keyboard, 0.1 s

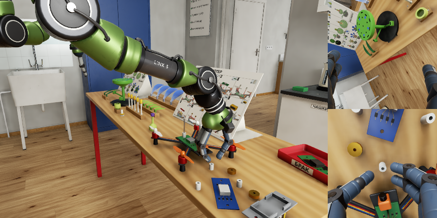R 147 319 605, -6 100 -2, -95 -6 -29, 26, tips 0 -22 145, 12 21 146, -12 21 146. L -389 83 1196, 21 70 68, -21 72 -66, 126, tips 0 75 145, 12 -74 147, -12 -74 147. Base. Camera 1148, 0 27 96, 100 1 0

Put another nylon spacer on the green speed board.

R> f7
